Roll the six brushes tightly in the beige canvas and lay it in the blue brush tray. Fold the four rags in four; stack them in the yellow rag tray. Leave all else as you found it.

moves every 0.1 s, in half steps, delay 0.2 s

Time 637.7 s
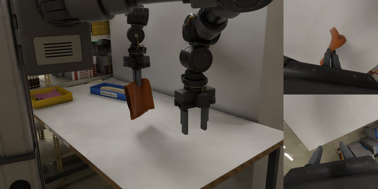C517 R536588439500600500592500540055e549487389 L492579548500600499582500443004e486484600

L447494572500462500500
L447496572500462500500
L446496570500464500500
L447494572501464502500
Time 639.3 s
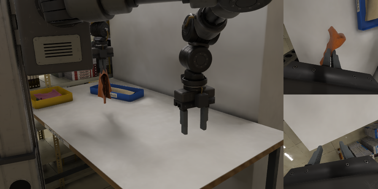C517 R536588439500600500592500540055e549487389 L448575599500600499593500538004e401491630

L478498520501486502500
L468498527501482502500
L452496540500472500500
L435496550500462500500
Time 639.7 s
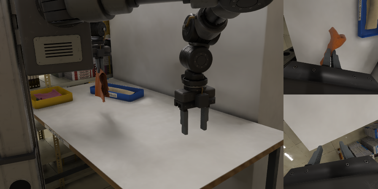C517 R536588439500600500592500540055e549487389 L444575603500600500588501547004e393494628

L429494555502458499500
L431494548502460499500
L430496544501460502500
L431498541501460502500e445408464
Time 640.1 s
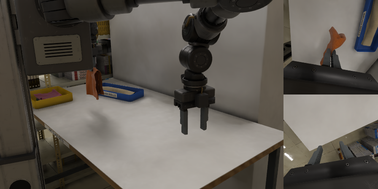C517 R536588439500600500592500540055e549487389 L432574612500600500574500567004e376494622

L429498540501460502500e459390466
L422496543501458502500e454396460
L414494546503454500500
L432494533502464499500
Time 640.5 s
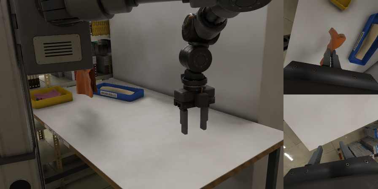C517 R536588439500600500592500540055e549487389 L417574621499600499552501586004e363480613

L462498517
hold
hold
hold
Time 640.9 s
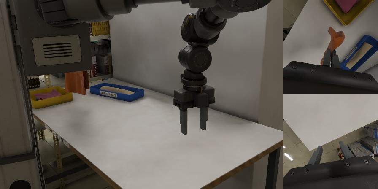C517 R535587439500600500592500540055e549487389 L407573626500600500537500593004e357476608

hold
hold
hold
L497500500
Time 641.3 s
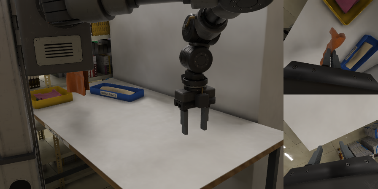C517 R536588439500600500592500540055e549487389 L408573626500600500538500593004e357476608

L499500498
hold
hold
hold
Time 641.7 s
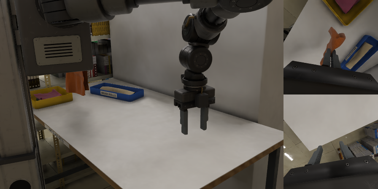C517 R536588439500600500592500540055e549487389 L408573625500600500538500593004e357476608

hold
hold
L473500514500484500500
L444498529500468500500
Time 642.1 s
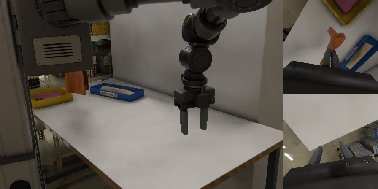C517 R536588439500600500592500540055e549487389 L408573625500600500538500593004e357476608

L424496536500458500500
L423496537500460500500
L424498536500460500500
L428498538500460500500e475500474
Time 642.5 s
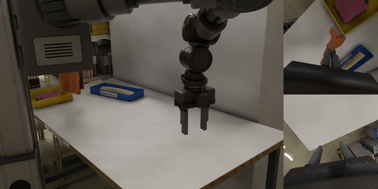C517 R536588439500600500592500540055e549487389 L397573631500600500518500598004e353474604

L428500538501460502500
L427500539501460502500
L425500538500460500500
L425498538500458500500
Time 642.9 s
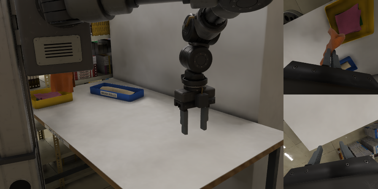C517 R536588439500600500592500540055e549487389 L383573638500600499491501600004e348474599

L427498536501460502500
L430498537501462502500
L442500530501468502500
L457500523502476499500
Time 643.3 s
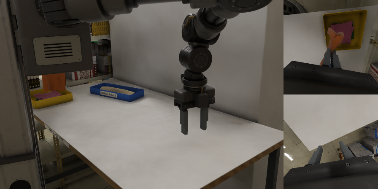C517 R536588439500600500592500540055e549487389 L368573646500600499465501594004e346474597

L470500520500484500500
L474500522500490500500
L475502530501490502500
L467502536501488502500
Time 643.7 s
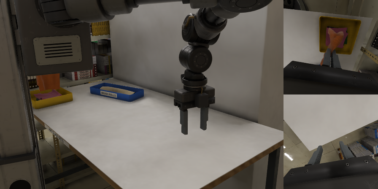C517 R536588439500600500592500540055e549487389 L360573651500600499451501587004e346475597

L465502540500486500500
L462502539500486500500
L465502540501486502500
L465502537501486502500
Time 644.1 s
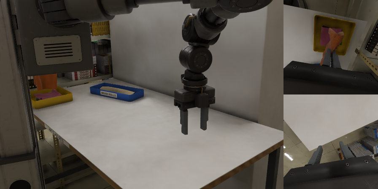C517 R536588439500600500592500540055e549487389 L354573658500600499444501583004e349476601

L472500529500488500500
L479500522500492500500
L485502517
L487504513501498502500
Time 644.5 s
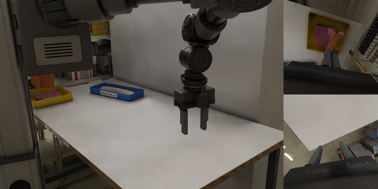C517 R536588439500600500592500540055e549487389 L347573664500600499437500578004e354479607

L488506514
L485508517500498500500
L485510519500496500500
L485510519
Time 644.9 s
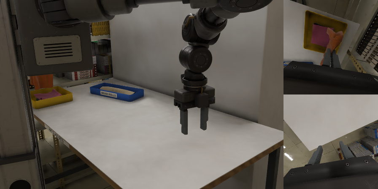C517 R536588439500600500592500540055e549487389 L344575668500600500436500577004e358482611

L486514518501498502500
L487514515
L491514512502500503500
L495510506
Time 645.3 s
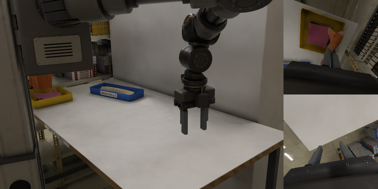C517 R536588439500600500592500540055e549487389 L342577671500600500435500576004e362485613

hold
hold
L500500500
hold
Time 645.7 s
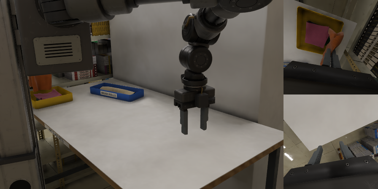C517 R536588439500600500592500540055e549487389 L341579672498600501435498576004e364487615

hold
hold
hold
hold
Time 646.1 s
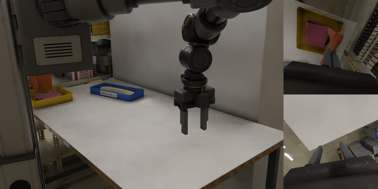C517 R536588439500600500592500540055e549487389 L341579672498600501435498576004e364487615

hold
hold
hold
hold
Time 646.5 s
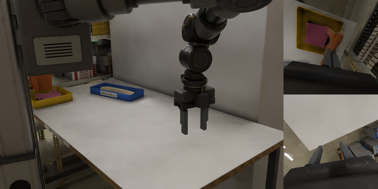C517 R536588439500600500592500540055e549487389 L341579672498600501435498576004e364487615

L500506500503500500500
L500516500
L500524497504500502500
L502526493505500504500
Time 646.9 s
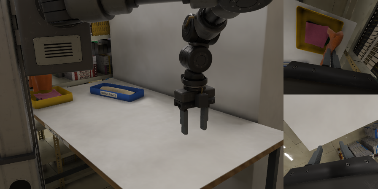C517 R536588439500600500592500540055e549487389 L341580672498600502435497576004e363488615

L509526485505500504500
L514526479505498504500
L518528474505498504500
L521532471506500505500
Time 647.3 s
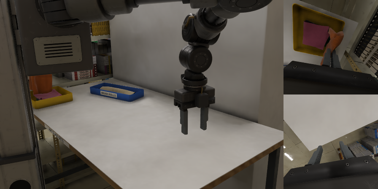C517 R536588439500600500592500540055e549487389 L342585671496600505435494576004e360489612

L524534469508500507500e459512466
L526536465508500507500
L527538464511500507500
L527540464515500509500
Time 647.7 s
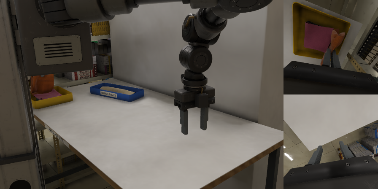C517 R536588439500600500592500540055e549487389 L346591665492599510435488575004e352490606

L529542462517500512500
L528544461517500512500
L526544462518500514500
L526544465518500514500
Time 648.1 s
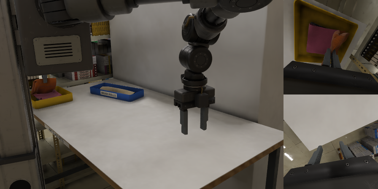C517 R536588439500600500592500540055e549487389 L352600658485597519437476573004e346493600

L524542469519500515500
L522538470519500515500
L521532471518500514500
L521528471517500512500
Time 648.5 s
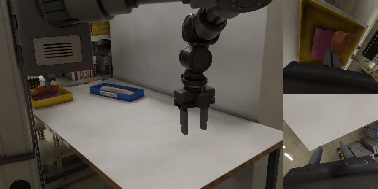C517 R536588439500600500592500540055e549487389 L356608651476592531440461569004e344498597

L517524477516500511500
L514518482513500510500e503530498
L509512488512500509500e493534485
L507508489508500507500e488538474
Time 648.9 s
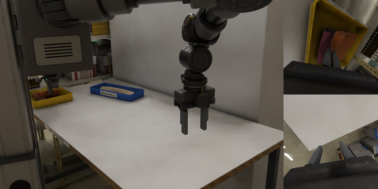C517 R536588439500600500592500540055e549487389 L360614646469585542444448564004e345504597

L502506493505500504500e490530477
hold
L500500500
hold
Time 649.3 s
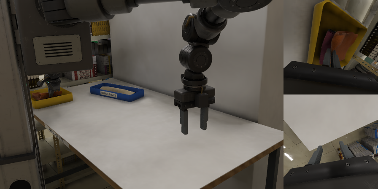C517 R536588439500600500592500540055e549487389 L361615644465582546446443561004e343510594

hold
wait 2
L501500502
hold
hold
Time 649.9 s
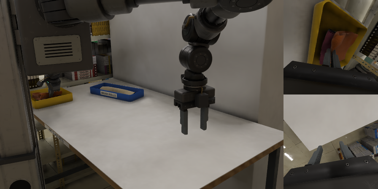C517 R536588439500600500592500540055e549487389 L361615644466582546446443561004e343510593

hold
L500498500500500500510
L500494497500500500516
L502494496
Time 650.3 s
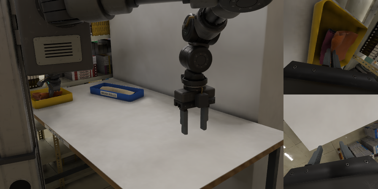C517 R536588439500600500592500540055e549487389 L362615645466582546446443561004e343511594

L504494495500500500507
L507492492
L509490488
L511488484
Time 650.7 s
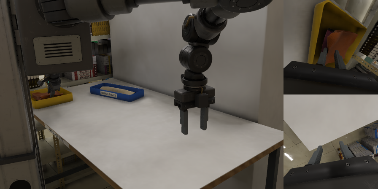C517 R536588439500600500592500540055e549487389 L362614644466582546446443561024e343510593

L512486483500500500504
L514482482499500498500
L515478481496500498500
L514472479495500496500
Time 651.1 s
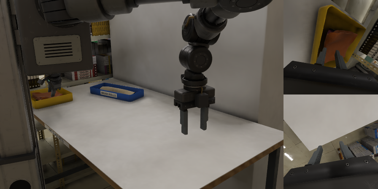C517 R536588439500600500592500540055e549487389 L364612641466582546446443562028e342509593

L515468481492500496504
L514458479488500491500
L517450479486500488500
L516442478483500488500e488456491
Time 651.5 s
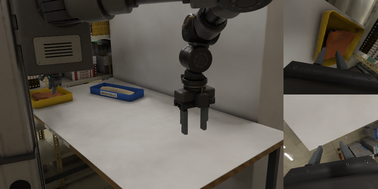C517 R536588439500600500592500540055e549487389 L367606637468585542444447564032e342506593

L517438477480500488506
L516436478479498486500
L514440482481498485500
L509460488487500490500
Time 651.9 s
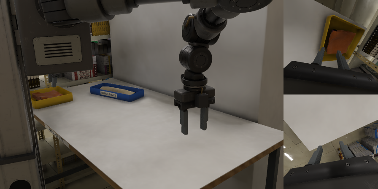C517 R536588439500600500592500540055e549487389 L371594632476592532440460570038e340497592

hold
hold
hold
hold
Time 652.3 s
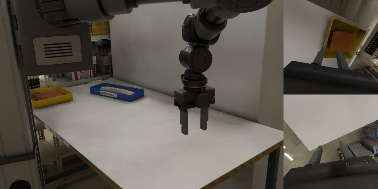C517 R536588439500600500592500540055e549487389 L372588630481595524438469572038e338490590

hold
L509488488497502500504
L517478479493506498512
L528466468489510496500e506456505
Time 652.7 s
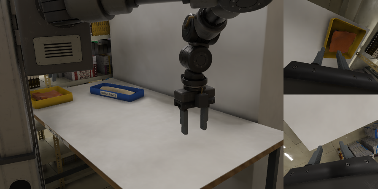C517 R536588439500600500592500540055e549487389 L372588630481595524438469572038e338491590

L533460461488512494508e505448504
L538456455487514493500
L540456454485516494509e508454504
L542464453485518494500e513462507
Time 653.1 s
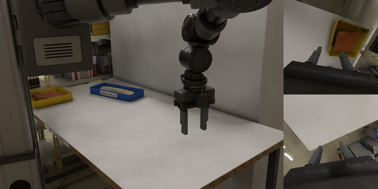C517 R536588439500600500592500540055e549487389 L378581624486597519442476578058e339484591

L544468453485522494509e509466505
L547472453487524493500e513462507
L547474453487526493509e520462512
L552476452485526491500
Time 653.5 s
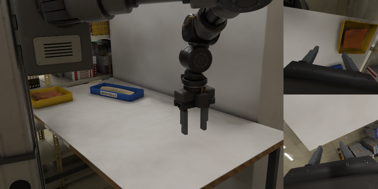C517 R536588439500600500592500540055e549487389 L386573615492599511453487587076e341476591

L550478454485526491504
L539482462488520494500e523466517
L528488474492514496500e532448518
L516494485496508498500e525456513
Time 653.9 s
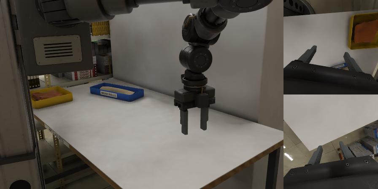C517 R536588439500600500592500540055e549487389 L396569605498600503468497595089e344470594

Le511482504
hold
hold
hold
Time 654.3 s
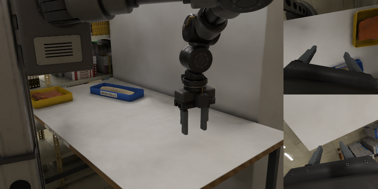C517 R536588439500600500592500540055e549487389 L399568603499600500473500596089e349463597

hold
hold
hold
hold
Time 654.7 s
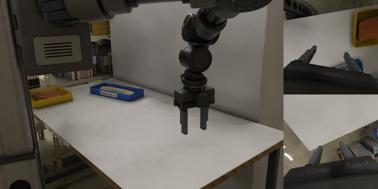C517 R536588439500600500592500540055e549487389 L399568603500600500473500596089e349463596

hold
hold
hold
hold
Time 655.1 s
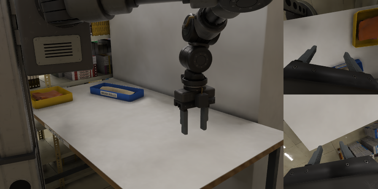C517 R536588439500600500592500540055e549487389 L399568603500600500473500596089e349463596

hold
hold
hold
hold
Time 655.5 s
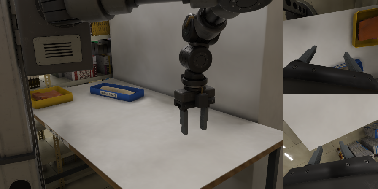C517 R536588439500600500592500540055e549487389 L399568603500600500473500596089e349463596

done
